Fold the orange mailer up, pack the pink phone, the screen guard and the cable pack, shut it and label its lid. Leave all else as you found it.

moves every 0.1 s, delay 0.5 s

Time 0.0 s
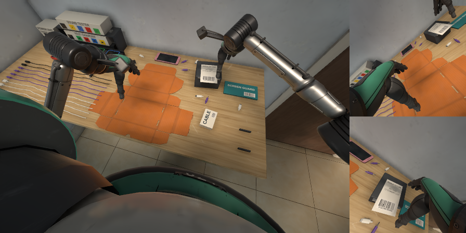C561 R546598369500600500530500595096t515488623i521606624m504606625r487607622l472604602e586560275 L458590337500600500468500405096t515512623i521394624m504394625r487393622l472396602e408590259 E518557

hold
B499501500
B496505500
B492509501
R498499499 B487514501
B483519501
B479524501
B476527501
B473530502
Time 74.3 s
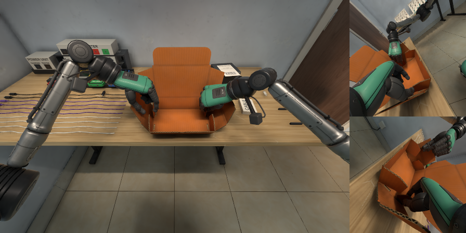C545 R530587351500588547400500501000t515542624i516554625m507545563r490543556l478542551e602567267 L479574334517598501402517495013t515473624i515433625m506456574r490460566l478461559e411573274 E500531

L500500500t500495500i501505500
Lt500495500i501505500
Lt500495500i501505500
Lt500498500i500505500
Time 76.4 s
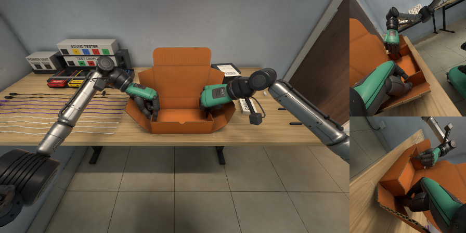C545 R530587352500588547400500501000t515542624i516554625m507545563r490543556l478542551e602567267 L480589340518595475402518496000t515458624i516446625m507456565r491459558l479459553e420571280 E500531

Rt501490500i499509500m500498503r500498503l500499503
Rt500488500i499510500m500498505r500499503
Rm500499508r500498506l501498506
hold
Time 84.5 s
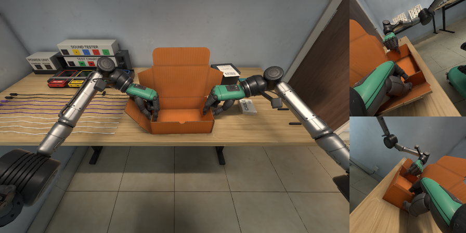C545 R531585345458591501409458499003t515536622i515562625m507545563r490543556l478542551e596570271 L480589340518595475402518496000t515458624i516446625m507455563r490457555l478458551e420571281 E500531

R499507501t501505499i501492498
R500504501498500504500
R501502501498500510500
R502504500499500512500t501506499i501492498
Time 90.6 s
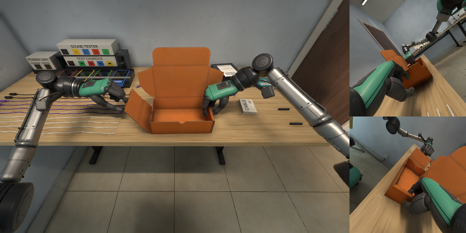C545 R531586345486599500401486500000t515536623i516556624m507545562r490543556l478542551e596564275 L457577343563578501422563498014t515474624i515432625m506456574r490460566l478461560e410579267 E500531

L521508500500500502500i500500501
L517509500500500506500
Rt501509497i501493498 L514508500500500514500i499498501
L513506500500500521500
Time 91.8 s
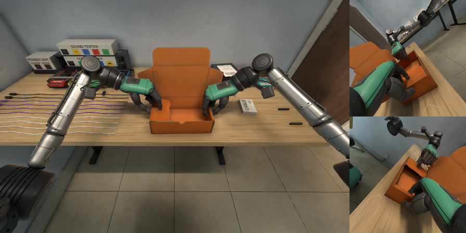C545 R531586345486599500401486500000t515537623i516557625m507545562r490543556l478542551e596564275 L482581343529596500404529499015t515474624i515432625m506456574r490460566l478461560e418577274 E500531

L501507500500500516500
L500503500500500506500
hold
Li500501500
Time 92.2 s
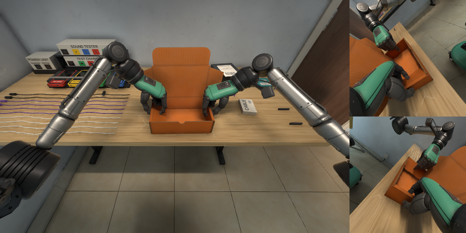C545 R531586345486599500401486500000t515537623i516557625m507545562r490543556l478542551e596564275 L482585343488599500401488499016t515475624i515432626m506456574r490460566l478461560e421568283 E500531

hold
Lt501493499i501506499
L499500500t501492498i501508498m500500498r500500498l501500498
L498499500t501492498i501509498
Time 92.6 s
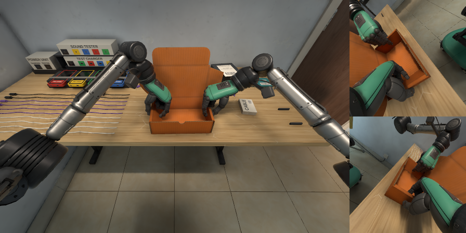C545 R531586345486599500401486500000t515537623i516557625m507545562r490543556l478542551e595564275 L482587343469595499405469498015t515474624i515432626m506456574r490460566l478461560e425563287 E500531

L498499500500500499500t500491498i501509498m500500497r500500497l500500498
L499499500500500498500t500491498i501509498m500500497l500500498
L499500500500500498500t501490498r500499498
L499500500500500497500t501489497i501510497m500500498r500499498l500500498
L499500500500500496500t501488497i502511497
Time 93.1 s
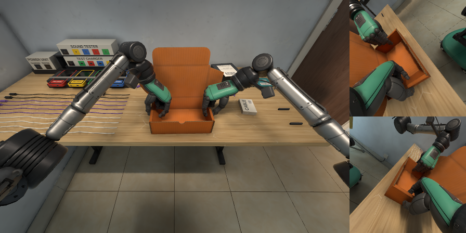C545 R531586345486599500401486500000t515537623i516557625m507545562r490543556l478542551e596564275 L482587343469595499405469498012t515472624i515434625m506456573r490460565l479461559e425563286 E500531

L498500501500500494500t501487496i502513496l500499499
L496499501500500485500t501486496i502514496m500500499r500500499
L494499500501500476500t501485496i502514496l501499499
L493500500501500471500t501484495i502514495m500500498r500500499
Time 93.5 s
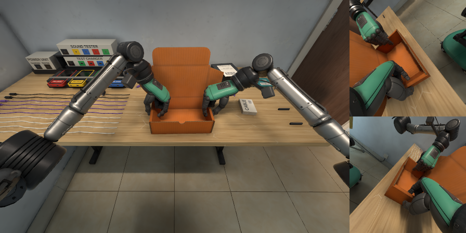C545 R531586345486599500401486500000t515537623i516557625m507545562r490543556l478542551e596564275 L481587343472596499404472498009t515470624i515436625m506456570r490459563l479461557e424564286 E500531

L493501500501500469500t502483495i503516495r500500499
L493502500501500469500t502484495i503517494r500499499l500500499
L494503500500500471500t502483494i503518493m500500499r500499499
L496503500500500481500i503520492r500499499l500500499
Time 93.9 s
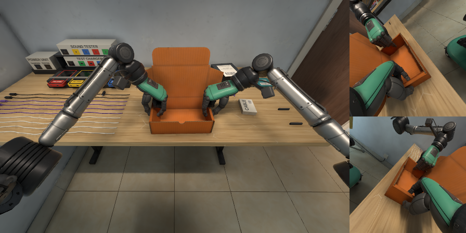C545 R531586345486599500401486500000t515537623i516557625m507545562r490543556l478542551e595564275 L481586343487599499401487498006t515468623i515438625m506456569r490459561l478460555e422566284 E500531

Lt502484494i503522491m500500499r499500499
hold
Lt503483494i505524490m500500499r500500499l500500499
Lt503482493r500500499
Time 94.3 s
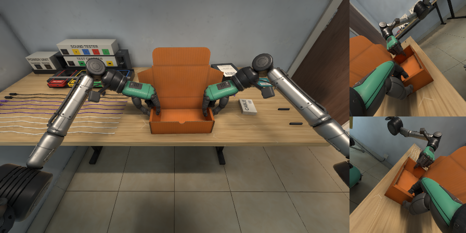C545 R531586345486599500401486500000t515537623i516557625m507545562r490543556l478542551e596564275 L480586343530595501405530498003t515465623i516438625m506456567r490458560l479459554e416576274 E500531

L502503501m500499498r500499498l500499498
L502505499t499485495i494520491m500499498r500499498
L501509498t498487496i491518492m500499498r500499498
L501512499t499489497i492516493m500500498
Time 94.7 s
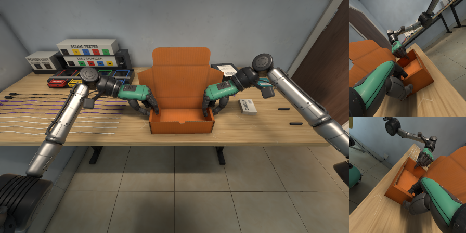C545 R531586345486599500401486500000t515537623i516557625m507545562r490543556l478542551e596564275 L479586343541591501409541498002t515464622i515438625m506456566r490458559l478459554e416580271 E500531

L501515501t503492498i498513495l500500499
L501518502499500501500t504494499i500512496
L501516502499500505500
L502512501499500509500t500492498i502513496
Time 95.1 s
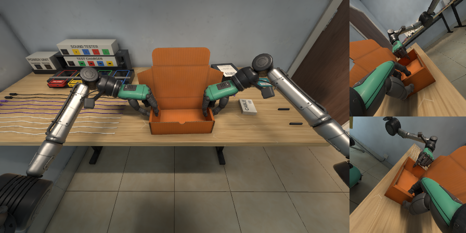C545 R531586345486599500401486499000t515537623i516557625m507545562r490543556l478542551e596564275 L479586343541591501409541498003t519465623i526439625m506455565r490458557l478459552e416580271 E500531

L502512501498500512500t499493498
L503511501498500513500i502513497
L502507501498500510500
L501503501
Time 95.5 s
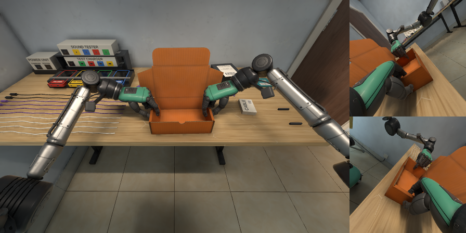C545 R531586345486599501401486500000t515537623i516557625m507545563r490543556l478542551e595564276 L479588343541591502409541499005t517465623i515436625m506455562r490457556l478458551e416581271 E500531

L500500501499500497500
L498498501500500490500
L497500501500500488500i502511497
L498503500500500489500
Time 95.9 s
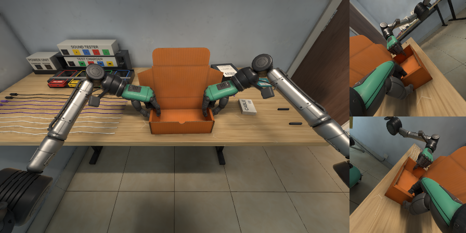C545 R531586345486599501401486500000t515537623i516557625m507545563r490543556l478542551e595564276 L480588343527596501404527498005t516465623i515435625m507455561r490457556l478458551e416578273 E500531

L499507500
L500509500
L501511500500500502500
L502512500499500506500
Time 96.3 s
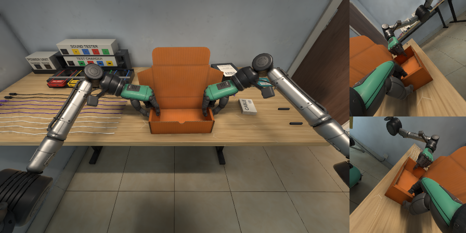C545 R531586345486599500401486499000t515537623i516557625m507545562r490543556l478542551e596564275 L479587343534594501406534498005t516466623i515436626m507455562r490457556l478458551e416578272 E500531

L502512500499500509500
L503511500498500512500
L503510500498500513500
L503508500498501513500
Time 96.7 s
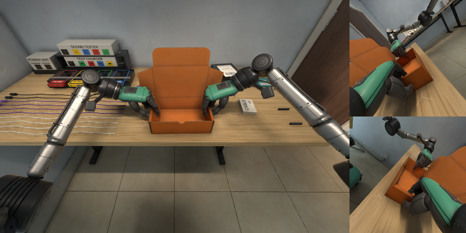C545 R531586345486599501401486500000t515537623i516557625m507545563r490543556l478542551e595564276 L479588343541591501409541498005t516465623i515436626m506455562r490457556l478458551e417580271 E500531

L503504500499501512500
L503500500499500510500
L502500500499500507500
L501500500
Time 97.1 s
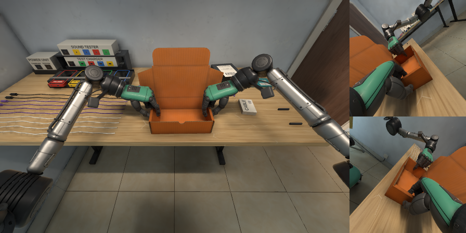C545 R531586345486599501401486500000t515537623i516557625m507545563r490543556l478542551e595564276 L479588344532595502405532498005t516465623i515435626m507455561r490457556l478458551e416578273 E500531

hold
hold
L500500500500500501500t500495499i500505499
L501498500500500503500t501500500i500501500
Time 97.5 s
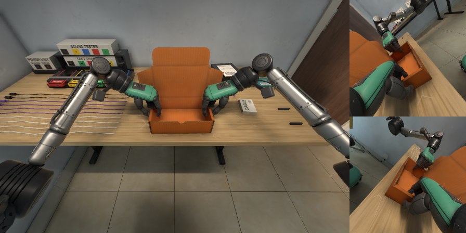C545 R531586345486599500401486499000t515537623i516557625m507545562r490543556l478542551e595564275 L480588343517599501401517498005t516466623i515436625m507455562r490457556l478458551e417575276 E500531

L502497500500500504500t500501500i500499500
L503497500500500504500t500501500i500498500
L502497500500500504500t500501500i500498500
L502498500500500505500t500502500i500498500
L504500500500500510500t500502499
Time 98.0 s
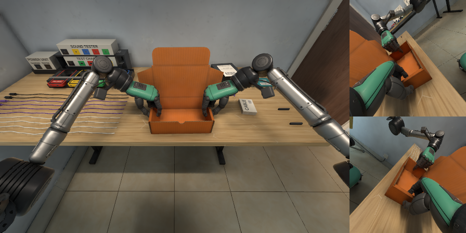C545 R531586345486599500401486499000t515537623i516557625m507545562r490543556l478542551e596564275 L480588343513599500401513498006t516468624i515436625m507455562r490457556l478458551e417574276 E500531

L505502500499500515500i501499499
L505503501499500518500t500501499
L504504501499500518500
L503505500500500515500t500499500
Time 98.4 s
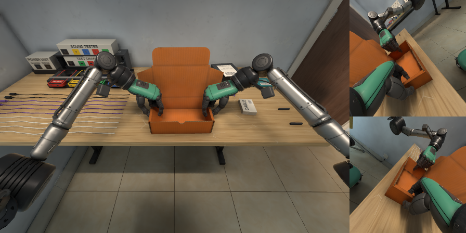C545 R531586345486599500401486499000t515537623i516557625m507545562r490543556l478542551e596564275 L481586343507600500400507498012t516471624i515432626m506455562r490457556l478458551e418572278 E500531

L502505500500500511500i500501500m500501511r500503509l501502509
L501505500500500508500t500494499i500506499m500501509r500502508l501502507
L501506500500500506500t501490498i501510498m500500504r500501503l501501503
Lm500500497r500500497l501499498
